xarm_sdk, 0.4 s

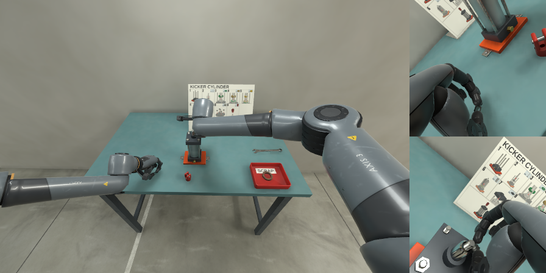R 693 25 165, 0 1 -100, 100 -1 0, 4, tips 15 29 108, 25 54 110, 6 45 63, -14 43 56. L 541 241 35, 0 0 -100, -94 33 0, 1, tips 17 -32 107, 25 -56 109, 6 -44 64, -13 -41 57. Base. Head 0 42. Camera 134 1 640, 74 0 -67, 0 -100 0
right.set_servo_cartesian([693.3, 25.3, 165.1, 179.8, -0.6, 89.4])
right.set_gripper_position(33)
right.move_thumb(15.3, 29.4, 107.9)
right.move_index(24.5, 54.1, 109.8)
right.move_middle(5.6, 45.1, 63.1)
right.move_ring(-13.6, 43.0, 56.4)
left.set_servo_cartesian([540.6, 240.8, 34.7, 179.8, -0.1, -109.5])
left.set_gripper_position(9)
left.move_thumb(17.1, -32.4, 107.2)
left.move_index(24.7, -55.9, 109.0)
left.move_middle(5.6, -44.0, 64.3)
left.move_ring(-13.4, -41.2, 57.5)
base.move(0.0, 0.0, 0.0)
head.move(0.1, 42.0)

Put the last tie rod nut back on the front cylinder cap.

right.set_servo_cartesian([701.4, 3.2, 189.2, 179.7, -0.6, 89.3])
right.set_gripper_position(169)
right.move_thumb(16.1, 20.1, 107.9)
right.move_index(25.8, 68.7, 108.9)
right.move_middle(5.6, 44.9, 69.5)
right.move_ring(-13.6, 42.0, 61.4)
left.set_servo_cartesian([575.6, 221.1, 127.4, 180.0, -0.2, -112.3])
left.set_gripper_position(0)
left.move_thumb(18.4, -39.2, 104.6)
left.move_index(23.8, -48.3, 104.8)
left.move_middle(5.6, -44.7, 63.9)
left.move_ring(-13.2, -41.0, 57.5)
